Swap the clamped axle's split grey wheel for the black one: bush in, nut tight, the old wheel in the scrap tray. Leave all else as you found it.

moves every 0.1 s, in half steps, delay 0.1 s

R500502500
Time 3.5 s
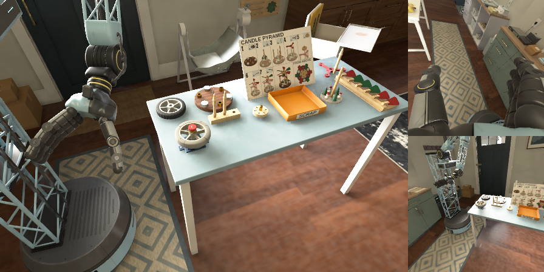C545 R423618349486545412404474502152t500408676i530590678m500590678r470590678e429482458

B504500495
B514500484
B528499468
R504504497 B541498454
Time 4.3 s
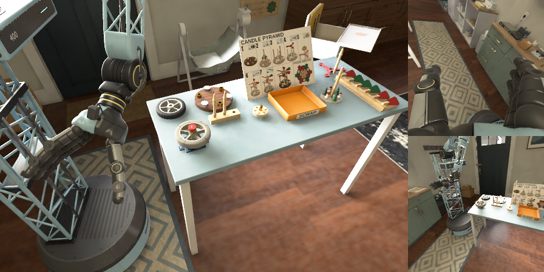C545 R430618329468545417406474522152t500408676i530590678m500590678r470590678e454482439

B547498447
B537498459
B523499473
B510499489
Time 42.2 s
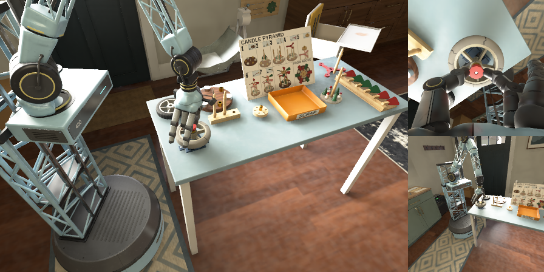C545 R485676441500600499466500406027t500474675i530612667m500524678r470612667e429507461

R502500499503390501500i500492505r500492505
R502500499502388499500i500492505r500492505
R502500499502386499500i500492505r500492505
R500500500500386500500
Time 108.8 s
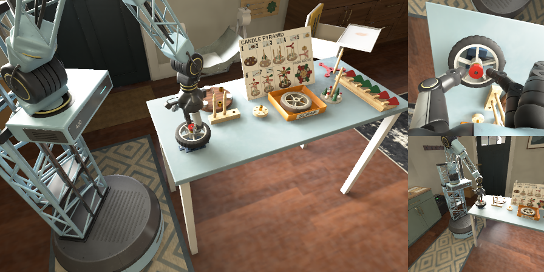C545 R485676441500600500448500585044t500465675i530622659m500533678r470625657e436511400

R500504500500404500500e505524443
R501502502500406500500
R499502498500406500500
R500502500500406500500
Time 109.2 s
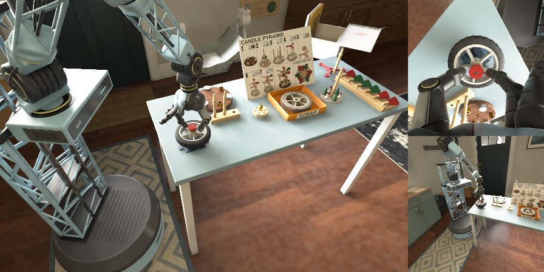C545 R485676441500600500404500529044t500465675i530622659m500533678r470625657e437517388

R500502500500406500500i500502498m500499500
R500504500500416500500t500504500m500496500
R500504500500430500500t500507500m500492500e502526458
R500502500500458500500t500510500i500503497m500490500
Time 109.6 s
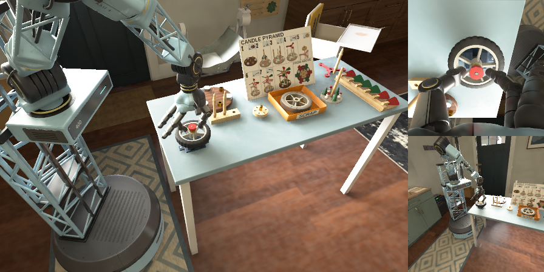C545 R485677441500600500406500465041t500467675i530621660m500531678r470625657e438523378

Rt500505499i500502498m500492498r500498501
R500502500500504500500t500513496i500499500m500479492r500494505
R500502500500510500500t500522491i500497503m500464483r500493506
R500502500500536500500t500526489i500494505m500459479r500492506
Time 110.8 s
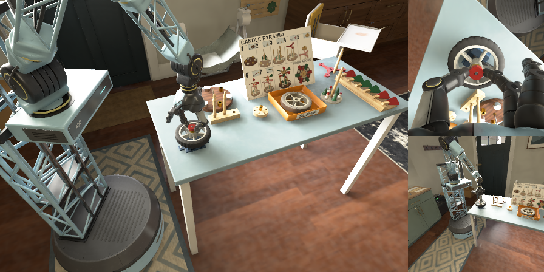C545 R485677441500600500428500569026t500475674i530604672m500524677r470602673e437515393

R503500501500602500500i500493503m500460480r500494503
R503500501500604500500i500494503
R503500501499608498500
R503500501499608498500
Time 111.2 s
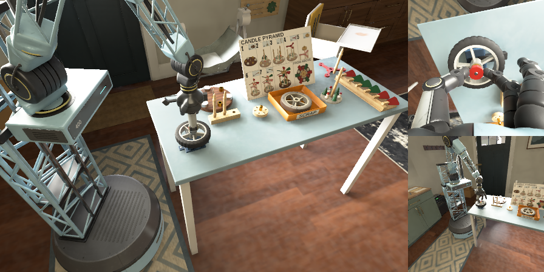C545 R485677441500600500496500600026t500475674i530596676m500524677r470596676e436510403

R503500501500608500500
R503500501500610500500
R504500500498612501500
R504500500498612501500
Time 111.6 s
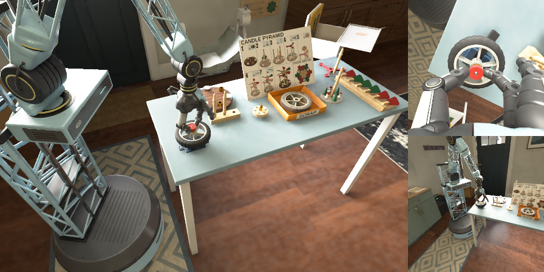C545 R485677441500600501570500571026t500474674i530595676m500524677r470595676e435507415

R504500498499612498500
R502500499499612498500t500525490m500461481r500499500
R502500499500612500500
R504500498500614500500
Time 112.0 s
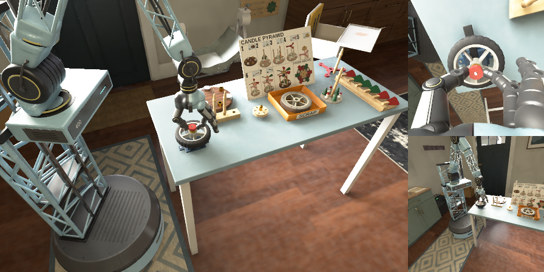C545 R485677441500600500600500496026t500474675i530595676m500523677r470594676e434506426

R502500499498614501500m500462482e490496544
R501500497498612501500
R501500497500612500500t500525490m500463483
R500500500499612498500m500464483
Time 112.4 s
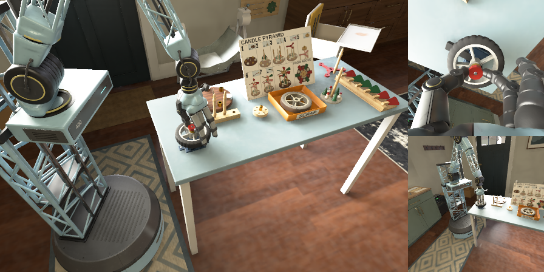C545 R485677441500600500564501423026t500474675i530595676m500523677r470594676e433505436

R499500498497612499500t500524490m500465483
R500500500498612501500
R500500500500612500500t500523491m500466484
R500500500499612498500
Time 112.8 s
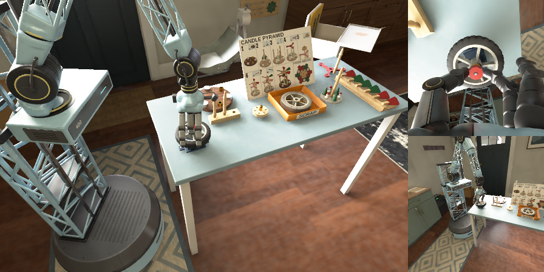C545 R485677441500600500485500401026t500474675i530595676m500523677r470594676e432506446

R500500500499612498500
R500502500500610500500
R500500500500610500500
R500500500498608501500
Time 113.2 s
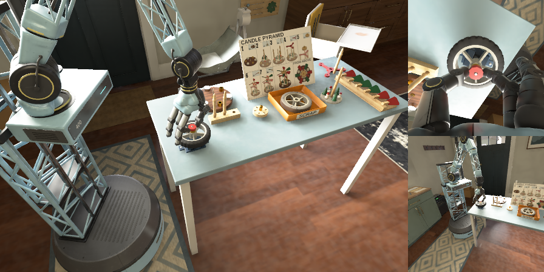C545 R485677441500600501416500445026t500474675i530595676m500523677r470594676e431508457

R501502502498594501500
R502500499500554500500
R502500499
Rt500521492m500466485
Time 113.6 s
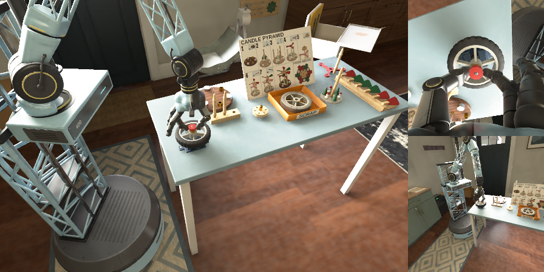C545 R485677441500600501400500497026t500474675i530595676m500524678r470594676e430510467

Rm500467485
Rt500514495m500477491
R500500500499500498500t500503499m500494498
Rt500499500m500499500
R500502500500492500500m500500499
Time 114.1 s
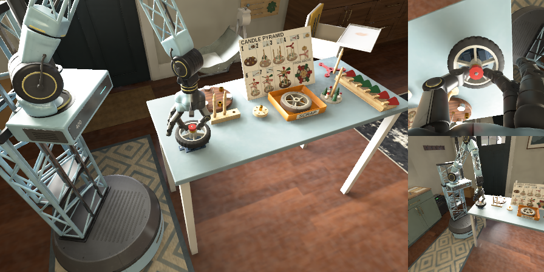C545 R485677441500600500400500497027t500474675i530595676m500525678r470594676e430510467

R500502500500472500500t500499500m500500499e501492481
R500502500500438500500
R499502498500408500500t500496500m500502500
R501502497500394500500t500492500i500512494m500506500r500513494
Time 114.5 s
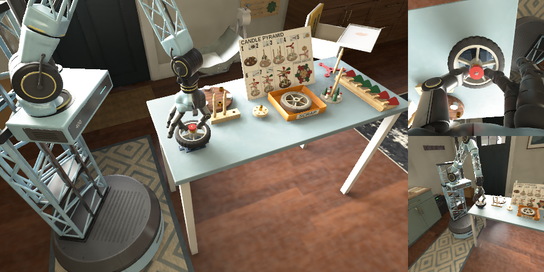C545 R485677441500600500403500475031t500472675i530595676m500527678r470594676e430509464

R500502500500392500500t500492500i500517491m500507500r500520489
R500502500501390502500t500496500i500517490m500504500r500523486
R500502500501386502500i500515489
R500500500500384500500i500513490r500511491
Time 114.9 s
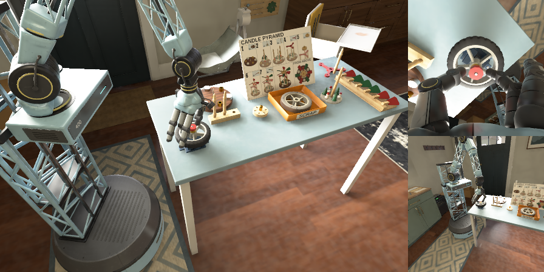C545 R485677441500600500451500413045t500465675i530609669m500533678r470612667e431507453

R498500501502386499500i500511491r500506494
R500502500503386501500r500505496
R501502497501386502500
R500502500500386500500i500502499e501496444
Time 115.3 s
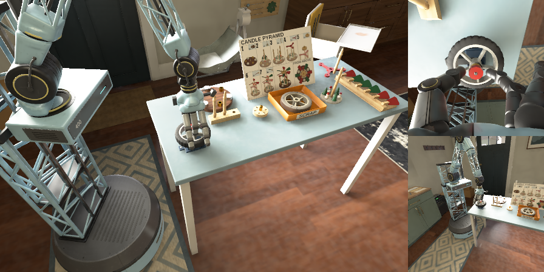C545 R485677441500600500535500406045t500465675i530623658m500533678r470623658e432505442

R498502501500386500500
R499502498501386502500
R500502500501388502500
R500502500501388502500
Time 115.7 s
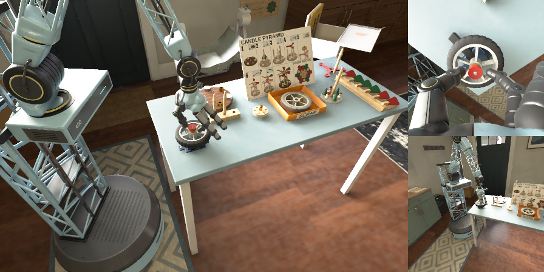C545 R485677441500600499594500466045t500465675i530625657m500533678r470625657e433505431

R500502500501386502500
R500502500503386501500
R500502500502386499500
R499502498500388500500
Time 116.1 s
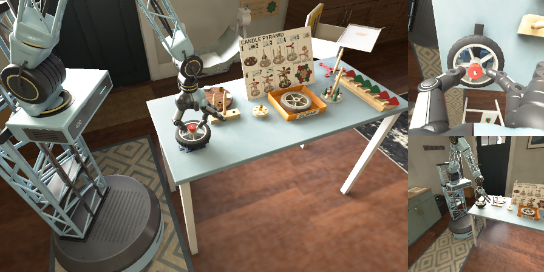C545 R485677441500600500587500549045t500465675i530625657m500533678r470624657e434506421

R500504500500390500500
R500504500501394502500
R499502498501396502500
R500502500500396500500e501516440
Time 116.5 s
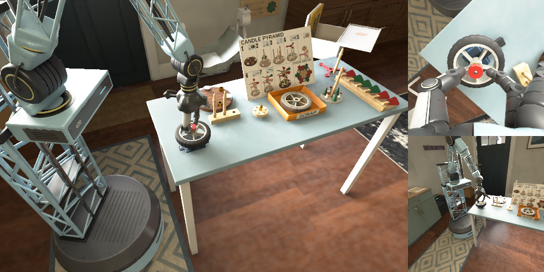C545 R485677441500600500523500597045t500465675i530625657m500533678r470624657e435509410

R500502500500396500500
R500504500500398500500
R500502500500400500500
R498504501501402502500
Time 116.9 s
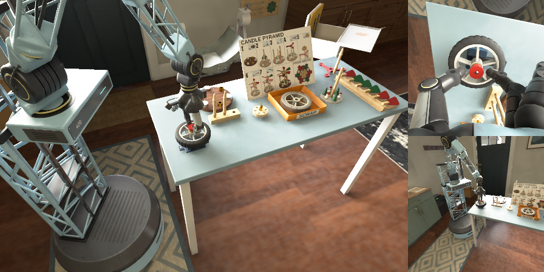C545 R485677441500600500448500585045t500465675i530625657m500533678r470624657e436513398

R500502500501404502500
R500504500502404499500t500500501
R500502500502420499500t500503500m500497500
R498502501500444500500t500507500m500493500
